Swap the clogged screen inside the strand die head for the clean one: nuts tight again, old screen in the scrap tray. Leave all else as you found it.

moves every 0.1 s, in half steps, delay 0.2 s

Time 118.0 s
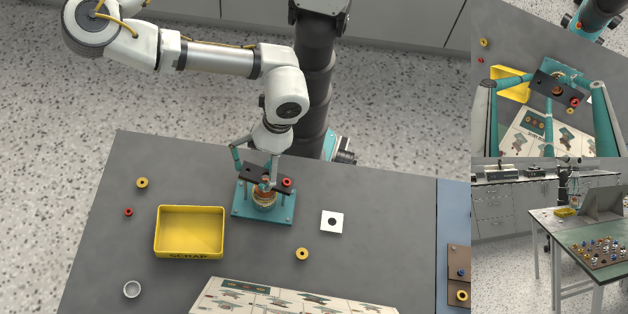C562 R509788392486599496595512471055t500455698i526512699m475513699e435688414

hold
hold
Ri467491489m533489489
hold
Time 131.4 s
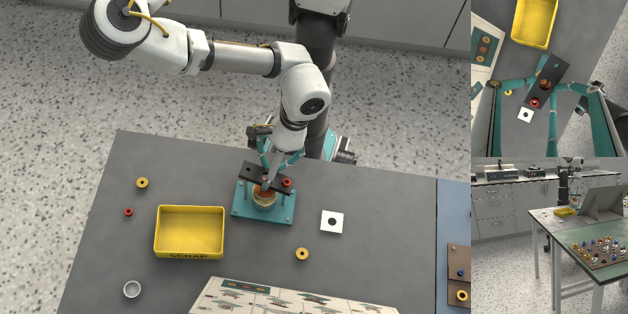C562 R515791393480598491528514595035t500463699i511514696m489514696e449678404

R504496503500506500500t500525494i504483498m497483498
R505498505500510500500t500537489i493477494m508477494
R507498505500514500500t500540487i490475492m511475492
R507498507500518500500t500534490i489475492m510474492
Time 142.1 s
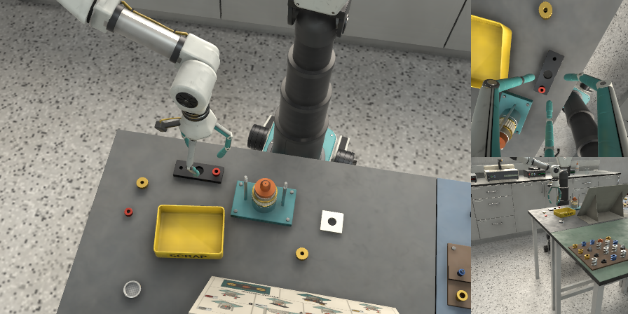C562 R478802412501600499539501592072t500458700i537521700m463521700e407696458

R606420437502570500500t500498500
R615434433502570500500
R620450429500570500500m497502500
R622468428500570500500
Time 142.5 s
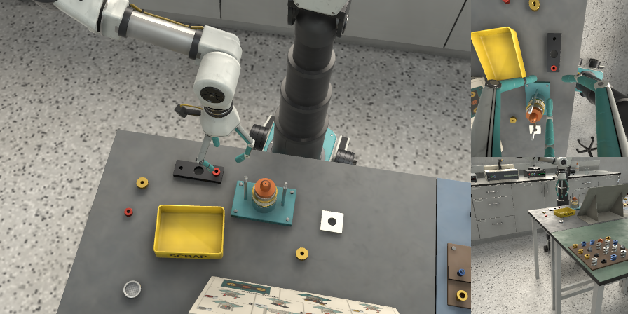C562 R493789402500600499570500571066t500460699i534520700m466519700e414694442

R611490436500562500500e580524404
R588512450500552500500e565526430
R558522469500536500500
R531520485500522498500
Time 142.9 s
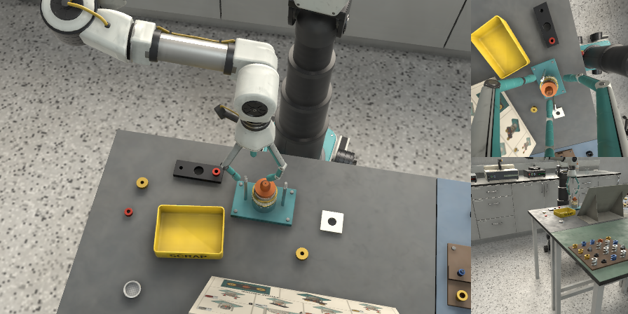C562 R510786391500600500590500543067t500460699i534520700m465520699e427697425

hold
hold
hold
hold
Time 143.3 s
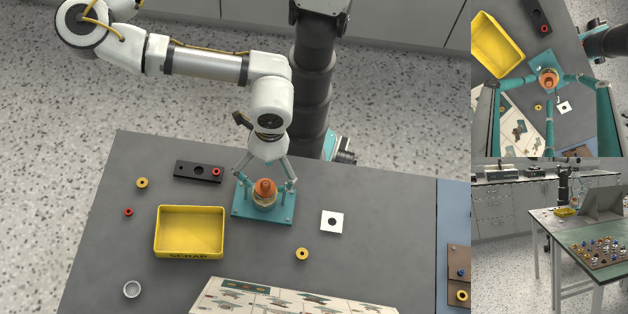C562 R514789389500600500594500534067t500460699i534520700m465520699e430700422

R504504499
R505512497
R505532497
R504548499
R502560500
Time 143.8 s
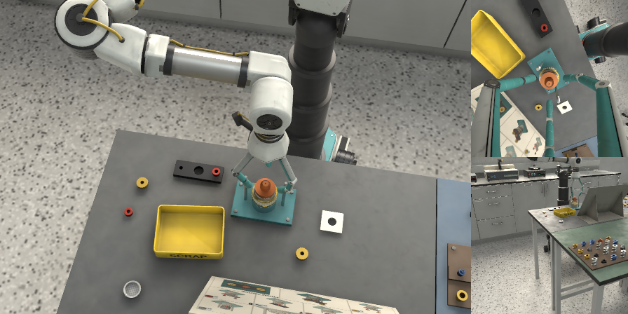C562 R514790389501600500594499534067t500460699i534520700m465520699e430701422

R502562500
R502550502
R504534501
hold
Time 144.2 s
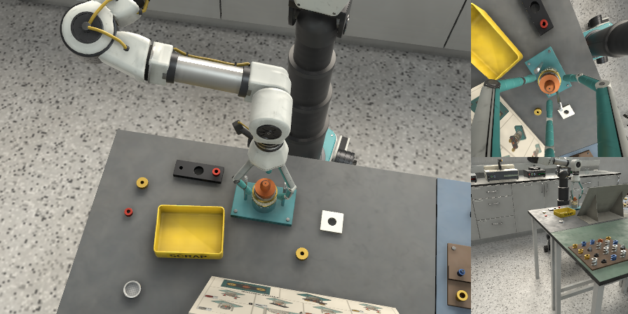C562 R514799389501600500594499534067t500460699i534520700m465520699e432706423

hold
hold
Rt500502500i498498500m502499500
Rt500505500i496497500m504498500
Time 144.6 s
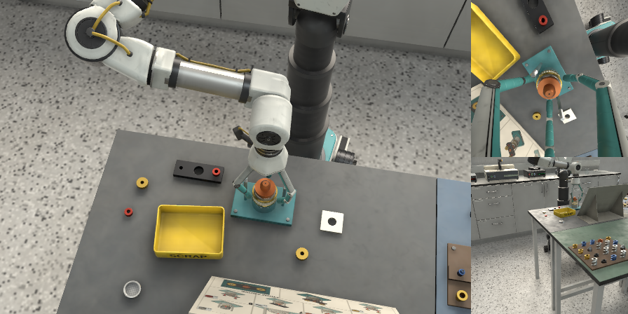C562 R514802389501600500594499534067t500460699i534520700m465520699e432708423

Ri496497500
Rt500505500i495498500m504498500
Rt500505500i495498500m504497500
Rt500505500i495497500m504497500
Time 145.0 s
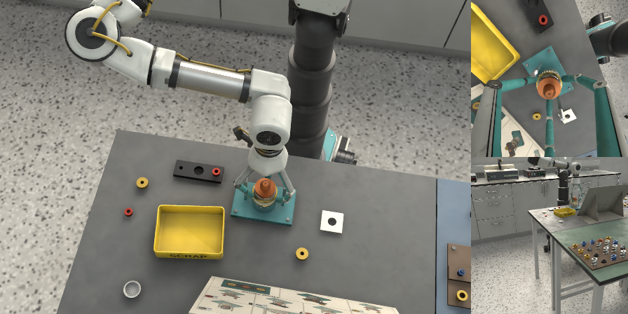C562 R514802389501600500594499534058t500465699i530517700m469518699e432708423

Rt500499500i500499500m504497500
Rm504498500
R502500500m504498500
Rm504498500
Rm505498500
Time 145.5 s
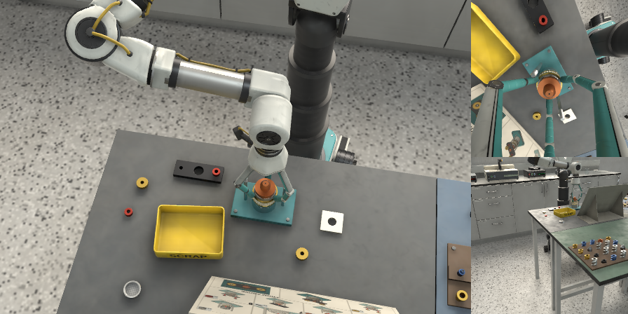C562 R514802388501600500594499534052t500465699i529517700m475514700e432708423

Rm505497500
R502500502500500502500t500506499i492496498m507496498
Rt500508498i490494497m509495497
Rt500508499i488494498m511494497
Rt500508499i488493498m512493497
Rt500509498i487493497m514492496
Rt500510498i486492497m515491496
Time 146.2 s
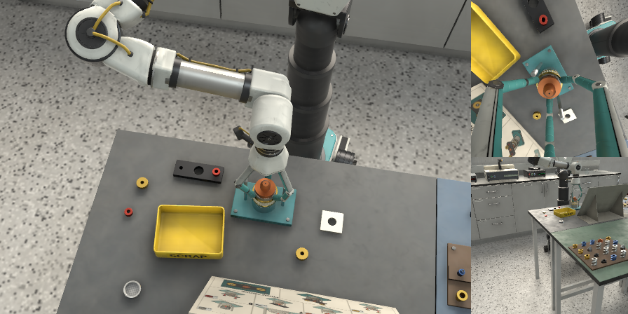C562 R514802388500600500594500534047t500468699i527516699m476514699e432708423

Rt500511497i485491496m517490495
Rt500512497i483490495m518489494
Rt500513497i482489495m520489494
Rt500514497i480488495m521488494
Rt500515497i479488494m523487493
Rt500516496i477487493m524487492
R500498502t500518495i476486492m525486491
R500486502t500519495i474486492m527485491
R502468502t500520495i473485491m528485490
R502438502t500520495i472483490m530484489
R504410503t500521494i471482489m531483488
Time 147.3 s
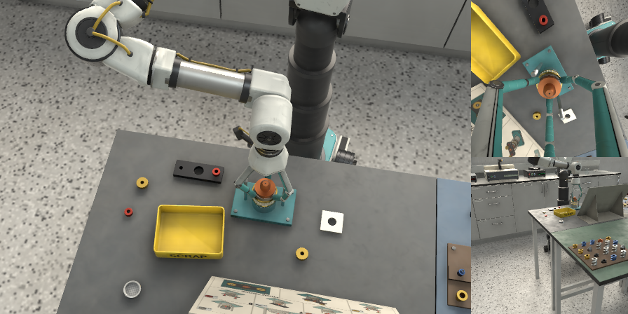C562 R514802389500600500594500534046t500469698i526516699m476513699e432707423

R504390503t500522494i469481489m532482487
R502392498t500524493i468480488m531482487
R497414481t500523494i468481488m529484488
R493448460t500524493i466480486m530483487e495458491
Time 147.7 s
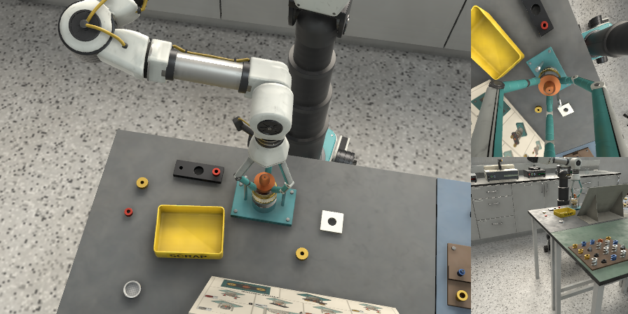C562 R514789389500600499594500534040t500472698i525515699m481511698e430700422

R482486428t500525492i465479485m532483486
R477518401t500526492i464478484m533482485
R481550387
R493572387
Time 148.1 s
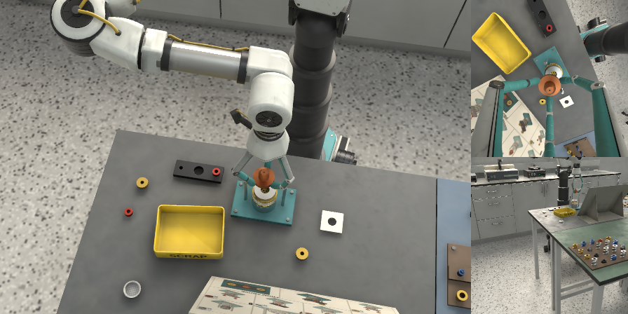C562 R512781382500600500594500534040t500472698i525515699m481512698e431695420

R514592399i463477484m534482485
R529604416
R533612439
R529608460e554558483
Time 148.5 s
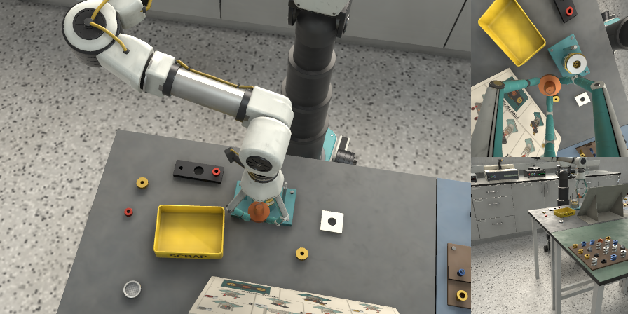C562 R511793364500600501594500534040t500472698i525515699m481512698e439701414

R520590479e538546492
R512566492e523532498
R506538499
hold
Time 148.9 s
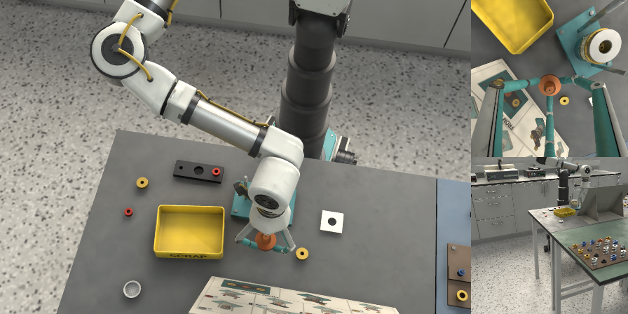C562 R515809357500600500594500534040t500472698i525515699m481512698e447709412

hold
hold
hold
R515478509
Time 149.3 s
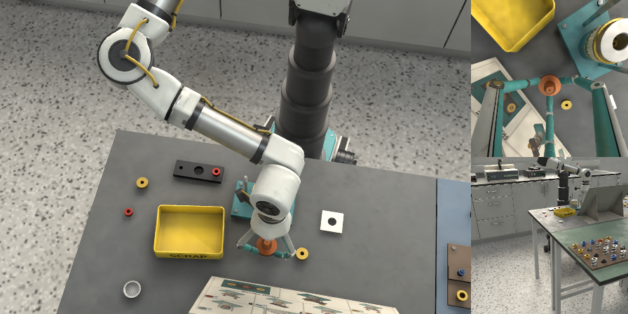C562 R515813357500600500594500534040t500472698i525515699m481512698e447710412

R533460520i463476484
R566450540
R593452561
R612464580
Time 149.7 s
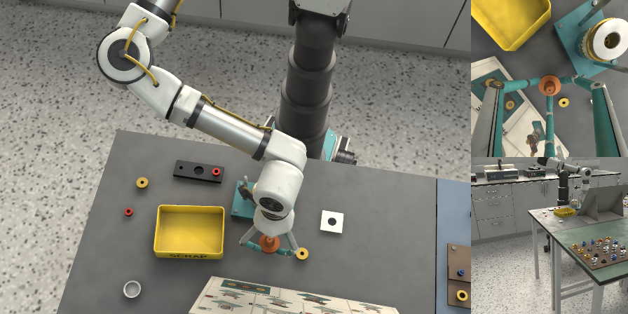C562 R519809360500600500594500534040t500472698i525514699m481512698e448709411

R618478594
R613494607e547526486
R608506614e548534490
R596522622e549544496
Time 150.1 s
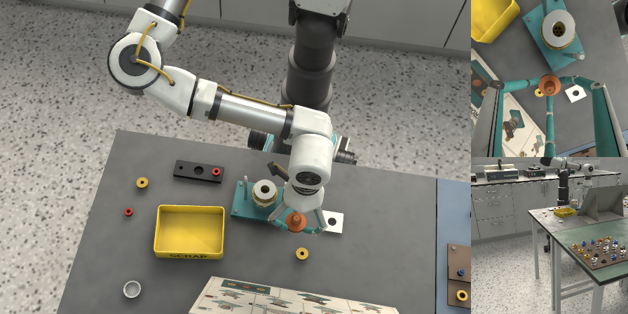C562 R536805373500600499594500534040t500472698i525514699m481512698e454712408

R586536623e546552504
R569552607
R550564586
R529562554
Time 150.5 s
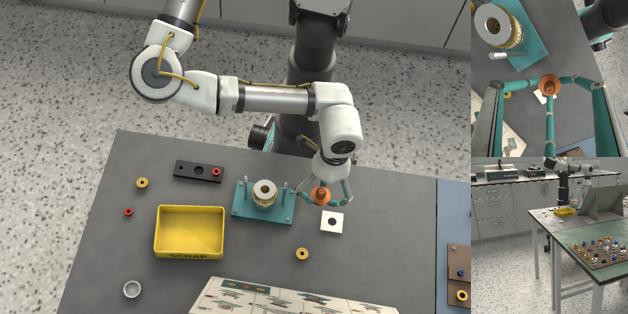C562 R550810391500600499594500534040t500472698i525514699m481512698e462719408

R515552529
R506532511
hold
hold
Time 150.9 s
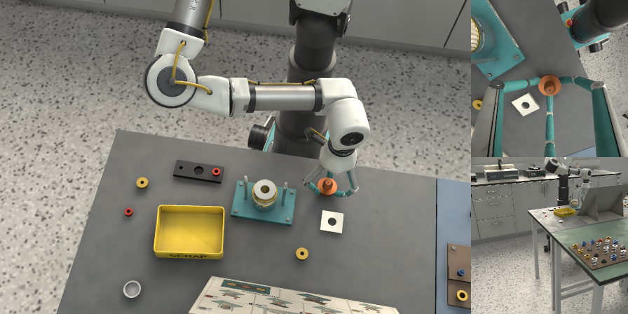C562 R554819398500600500594500534040t500472698i525514699m481512698e466726410

Ri464476484m533483486
hold
hold
R502500502t500513497i481488494m517491495
Rt500499500i499500500m500499500
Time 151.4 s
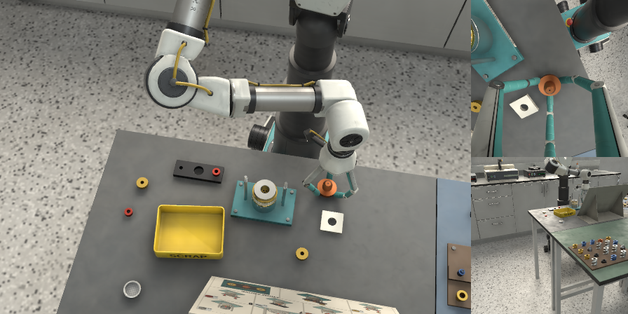C562 R554820398500600500594500534040t500472698i526514699m481512698e466726411

Ri501501500m499500500
Rt500499500i501501500m499501500
Rt500499500i501501500m499501500
Rt500498500i502501500m499501500
Rt500496500i503501500m497502500
Rt500497500i502501500
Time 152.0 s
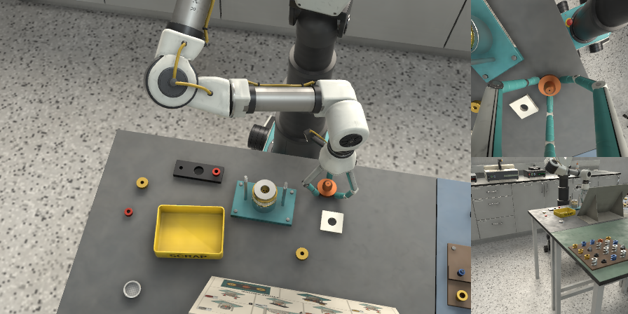C562 R554820398500600500594500534047t500469698i528516699m478514699e466726411

Rt500499500m496502500
Rt500500501m494503500
R502478500
R502444500t500499501i501501500
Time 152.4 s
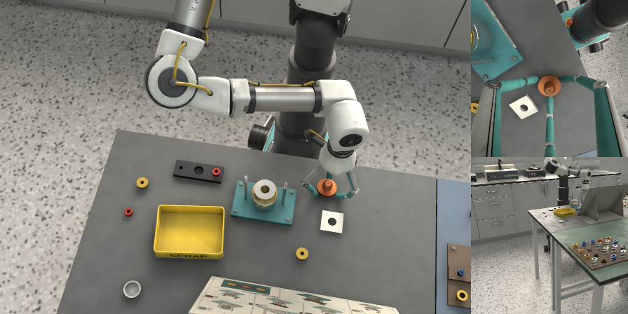C562 R554820398500600500594500534053t500466698i530517699m474516699e466726411

R496410501t500494501i505503501m494503501
R485388504
R466382508
R444386508i501501500
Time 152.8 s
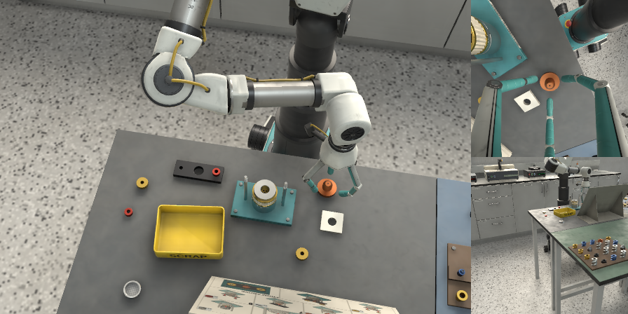C562 R553810398500600499594500534065t500461700i534519700m467520700e463721409

R422396507
R406408502
R395422494
R389436483e397432543
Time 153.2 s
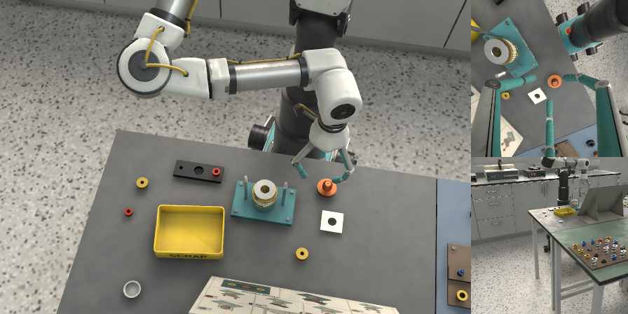C562 R542793399501600499594500534067t500460700i535520700m466520700e451712410

R387452470
R390472456
R403498453
R424526456
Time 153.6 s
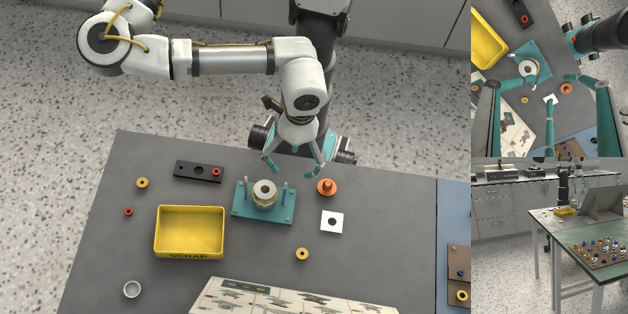C562 R524784395501600499594500534067t500460700i535520700m466520700e436702417

R453558469
R477588482
R491594492
R498580498
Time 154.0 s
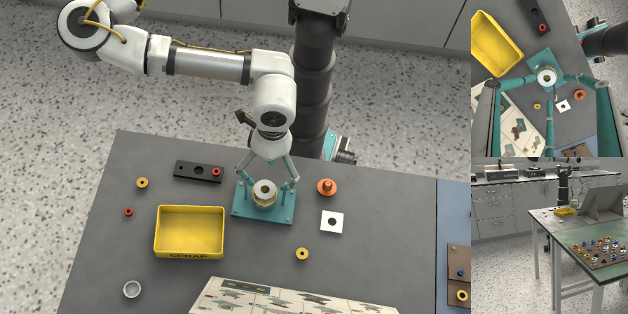C562 R514791389500600500594500534067t500460700i535520700m466520700e431703423

R502552500
R502528502
hold
hold
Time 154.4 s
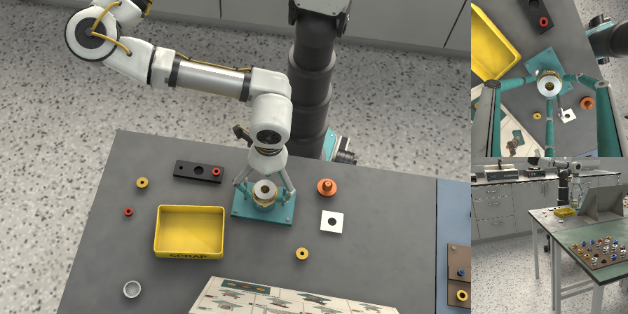C562 R514802389500600500594500534067t500460700i535520700m466520700e432709424

Rt500505500i495497500m505497500
hold
R504498501t500505500
Rt500506500i495497500m505497500
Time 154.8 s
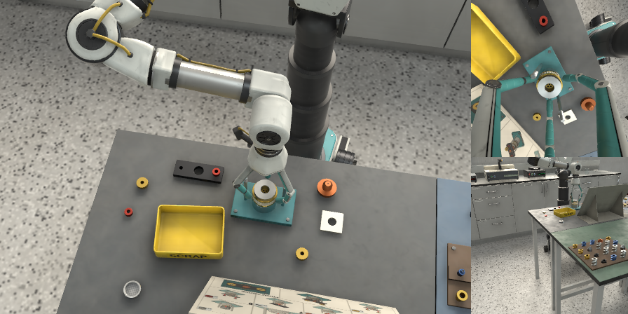C562 R514803389500600500594500534059t500464700i531518700m469518700e432709424

Ri495497500m505497500
Rt500501499i498499499m501499499
Rt500508498i490494497m510494497
Rm509494497
Rt500508499i490494498m509495498
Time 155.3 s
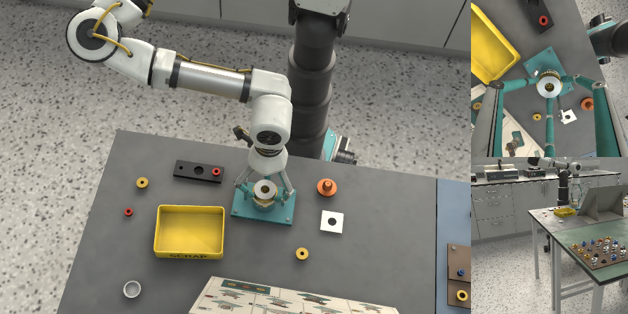C562 R514802389500600500594500534052t500467699i528516699m473516699e432709424

Rt500508499m508495499
Rt500509498i490495498m510494498
Rt500510498i489494498m511493498
Rt500511498i487493497m512492497
Rt500512497i486492496m514491496
Rt500513497i484491496m515490496
Rt500514496i483490495m517490495
Rt500515496i481489494m518489494
Rt500516496i480488494m520488494
R502498502t500517496i478488494m521487494
R502496502t500518495i477487493m523486493
R502494502t500520495i475486492m524486492
R502492500i474485491m526485491
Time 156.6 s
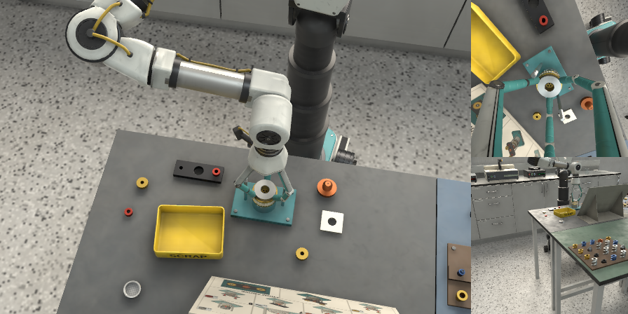C562 R514802389500600500594500534046t500470699i526515699m475514699e432709424

R502488500t500521494i473484491m527484490
R504486501t500522494i472483490m529484490
R504486501t500524493i470482489m530483489
Ri469481488m531482488
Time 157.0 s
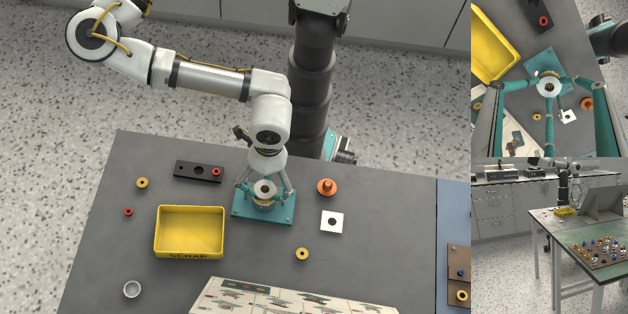C562 R514802389500600500594500534046t500470698i526515699m475514699e432709424

Rt500525492i467480487m533481487
R502492500t500526492i466479487m534481486
Rt500527492i465479486m536480486
Rt500528492i463478485m537479485
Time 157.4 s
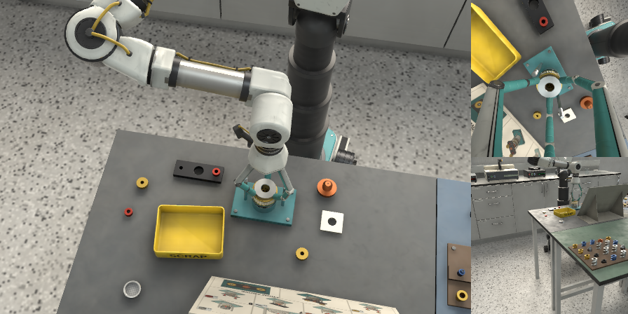C562 R514801389500600500594500534046t500471698i526515699m475515699e432708424

R502492502t500529491i462477484m538478484
Rt500530491i460476483m539477483
R502492502t500531490i459475482m541476482
R502490500t500532490i458475481m542476481
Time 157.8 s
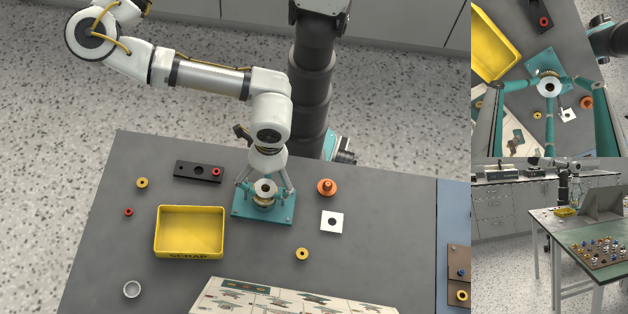C562 R514800389500600500594500534046t500471698i526516699m475515699e432708424

R504486501t500533489i457474480m543475480
R504482501t500534488i456473479m544475479
R504480503t500535488i454473478m546474478
R502478502t500536487i453472477m547473477
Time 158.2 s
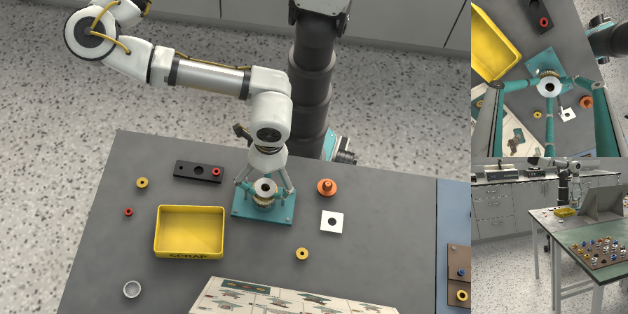C562 R514799389500600500594500534046t500471698i526516699m475515699e431708424

R502478502i452471476m548472476
R502478500t500537487i451471475m549472475
R502480500
R502482500
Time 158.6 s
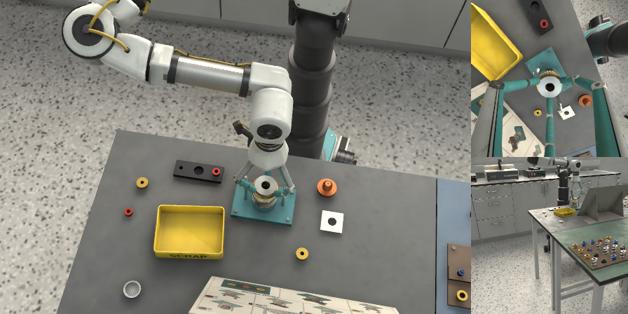C562 R514797389500600500594500534046t500471698i526516699m475515699e431706423

R502486502
hold
R504492503
hold
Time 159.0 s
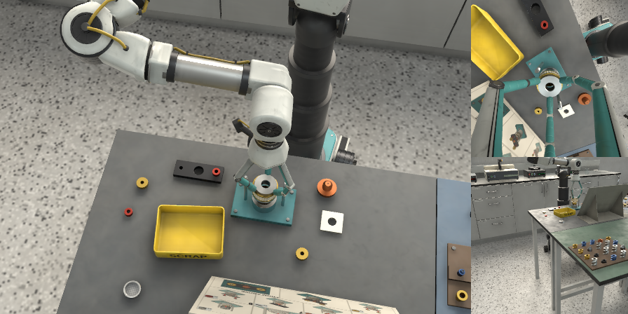C562 R514795389500600500594500534046t500472698i526516699m475515699e431705423

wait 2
R502498500i450471474m550472474
R500500502
R500502502
R502504502
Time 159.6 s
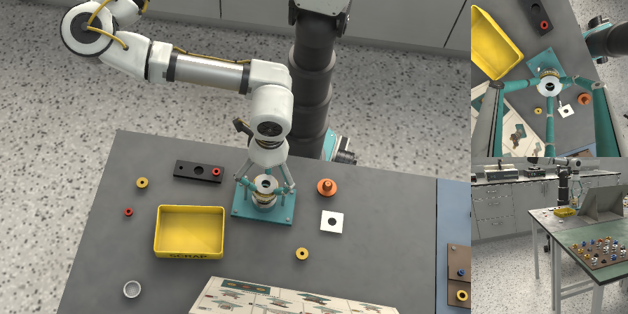C562 R514795389500600500594500534046t500472698i526516699m476515699e431705423

R502506500
R504508501
R504510501
R502512502
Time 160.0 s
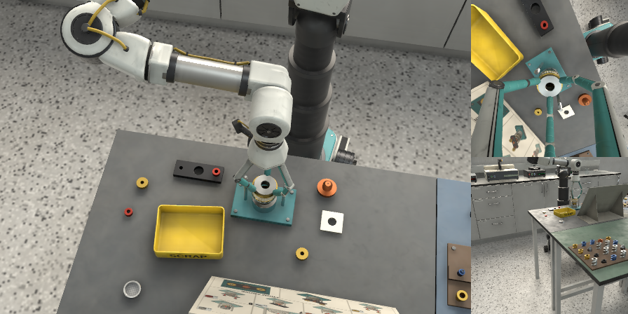C562 R513796389500600500594500534046t500472698i526516699m476515699e431706424

R502514502
R502514500
R502514500
R502512500e500502502
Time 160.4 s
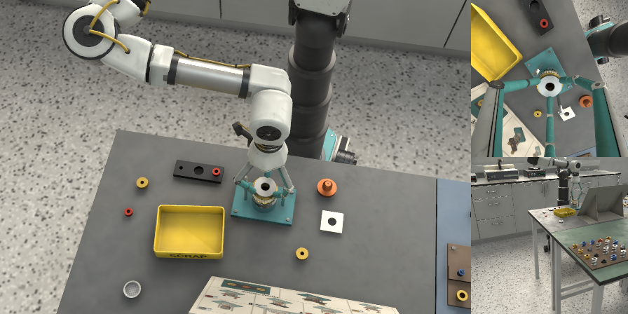C562 R513799389500600500594500534046t500472698i526516699m476515699e431708424

R502510502e498500502
R502506502e498500502
Re498500502
hold
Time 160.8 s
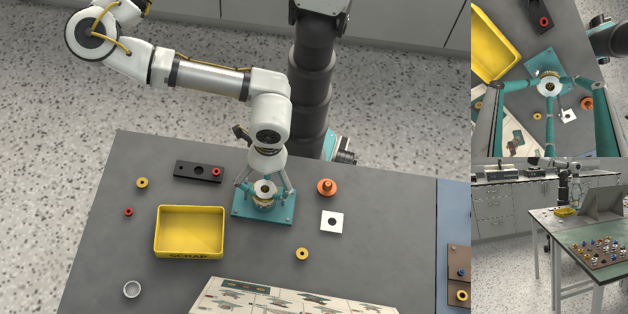C562 R513801389500600500594500534046t500472698i526516699m476515699e431708424

Ri449472474
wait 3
R504504501t500528491i460478483m539478483
Rt500510498i486492496m514492496
Rt500499500i501500500m499500500
Rt500499500i501501500m499501500
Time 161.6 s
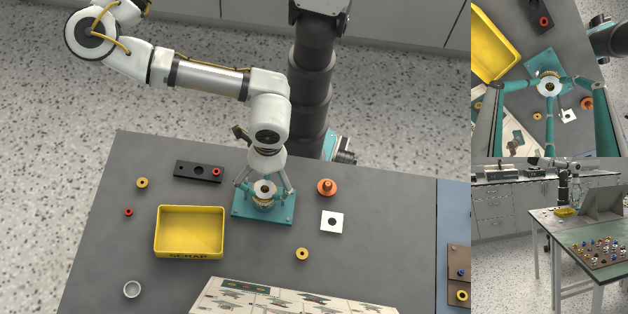C562 R513801389501600500594500534046t500471698i526516699m475515699e431708424

Rt500499500i502502500m498501500
Rt500499500i502502500m498501500
Rt500497500i503502500m496502500
Rt500497500m497502500
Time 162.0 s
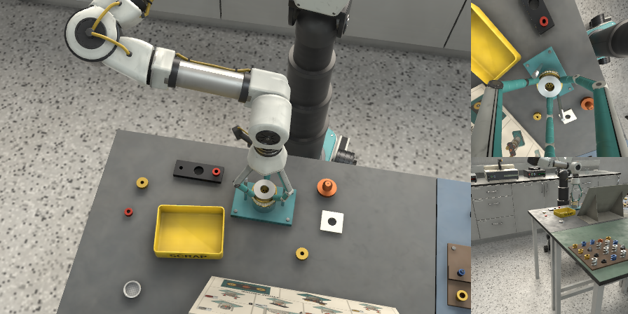C562 R513802389500600500594500534051t500468698i528517699m474516699e432709424

hold
Ri501500500m498501500
Rt500498501i501500501m498501501
Ri502500501m498501501
Rt500498501
